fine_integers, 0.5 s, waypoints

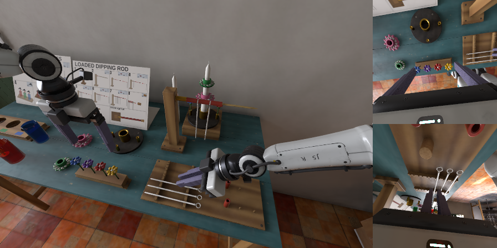R 393 88 52, 1 71 -71, -100 1 0, 14. L 395 383 170, 0 0 -100, 0 -100 0, 128. Base. Camera 151 18 553, 71 16 -68, 22 -98 0
39330,8836,5224,-17510,17699,7228,1377,39494,38309,17036,-31409,-20,-10,12800,0,0,0

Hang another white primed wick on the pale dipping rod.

39318,8836,2000,-17511,17704,7220,1377,39481,38329,17027,-31412,-21,-8,12800,0,-2,-1
